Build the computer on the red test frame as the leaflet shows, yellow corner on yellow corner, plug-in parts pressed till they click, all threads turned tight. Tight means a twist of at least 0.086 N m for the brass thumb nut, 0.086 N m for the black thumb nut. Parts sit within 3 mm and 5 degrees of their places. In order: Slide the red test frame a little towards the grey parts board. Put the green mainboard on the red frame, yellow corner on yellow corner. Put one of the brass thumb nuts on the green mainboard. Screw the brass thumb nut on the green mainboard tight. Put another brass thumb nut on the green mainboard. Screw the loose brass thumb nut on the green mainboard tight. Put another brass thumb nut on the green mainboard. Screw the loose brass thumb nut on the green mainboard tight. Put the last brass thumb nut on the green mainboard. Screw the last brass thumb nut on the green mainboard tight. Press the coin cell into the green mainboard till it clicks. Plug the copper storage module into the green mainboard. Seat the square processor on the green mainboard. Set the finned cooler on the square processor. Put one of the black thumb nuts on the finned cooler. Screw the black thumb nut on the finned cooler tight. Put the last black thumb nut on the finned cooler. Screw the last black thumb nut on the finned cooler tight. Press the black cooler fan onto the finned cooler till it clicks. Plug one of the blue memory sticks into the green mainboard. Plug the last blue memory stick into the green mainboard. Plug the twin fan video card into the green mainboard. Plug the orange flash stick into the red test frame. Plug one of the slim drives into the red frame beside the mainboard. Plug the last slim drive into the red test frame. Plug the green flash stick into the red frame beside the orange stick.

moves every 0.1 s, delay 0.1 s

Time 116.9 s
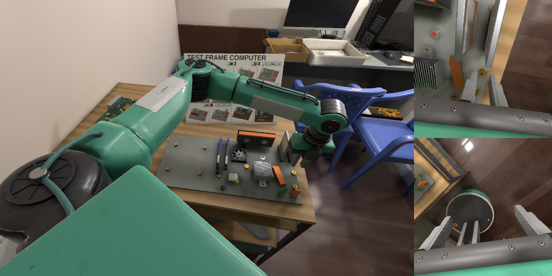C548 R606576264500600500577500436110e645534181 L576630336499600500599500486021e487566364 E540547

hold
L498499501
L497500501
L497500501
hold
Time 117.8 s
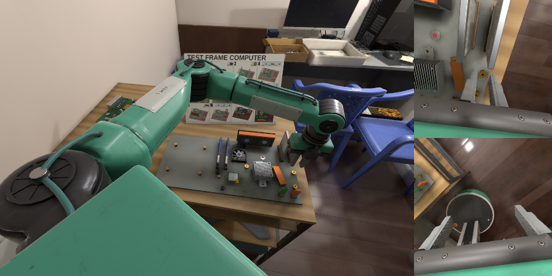C548 R606576264500600500577500436110e645535181 L575631336500600500599500486021e486567364 E540547

L499515497
L499512499
L499509500
L499505500
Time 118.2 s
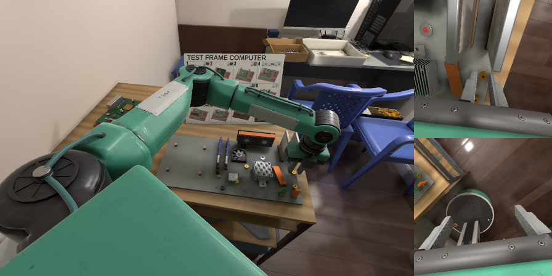C548 R606576264500600500577500436110e645535181 L575638334500600500599500486021e487570363 E540547

L499503500
hold
hold
hold
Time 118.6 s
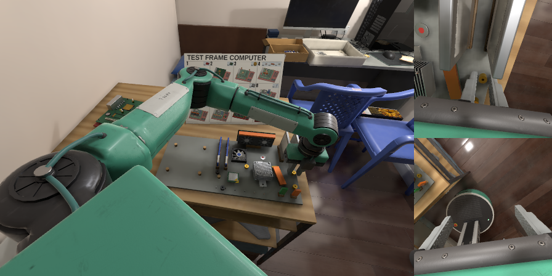C548 R606576264500600500577500436110e645535181 L575640334500600500599500486021e487572363 E540547

L498499500500500500479
hold
hold
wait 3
L499489499e503492500
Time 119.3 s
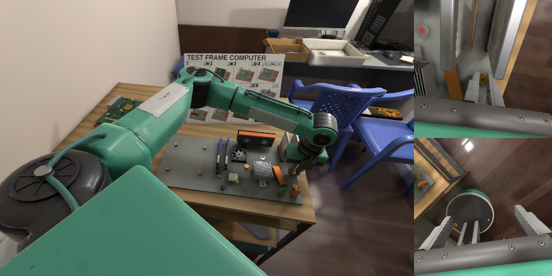C548 R606576264500600500577500436110e645535181 L575640334500600500599500486013e487572363 E540547

L498479500
L493474502500498500500
L485477504500496500500
L470480509500492500500
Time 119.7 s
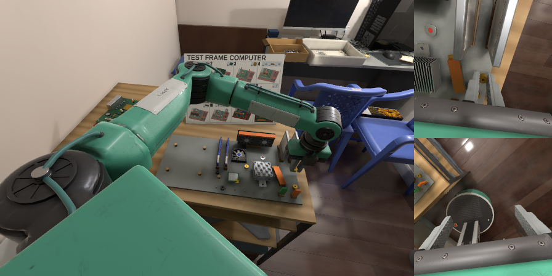C547 R606576264500600500577500436110e645535181 L574634334500600500599500487013e486567364 E540547

L455484514500488500500
L444488518499485500500e445493513
L438490519499484500500e440492510
L437492519499483501500
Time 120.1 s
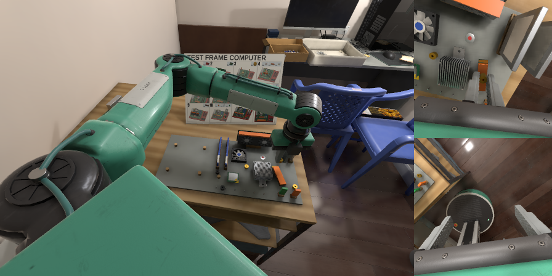C548 R606576264500600500577500436110e645535181 L558627339501600500600499502013e469564369 E540547

L437494519500483501500
L437496520500483501500
L437497520500482501500
L437497520500482500500e435496487
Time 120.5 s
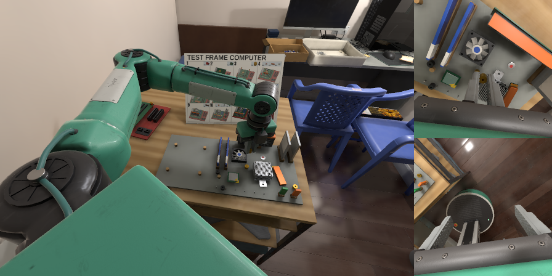C548 R606576264500600500577500436110e645535181 L529624349501600500595500530013e434562369 E540547

L438497520500482500500e435493483
L438498520500482500500e436495477
L438499519499482501500
L437498520500482501500
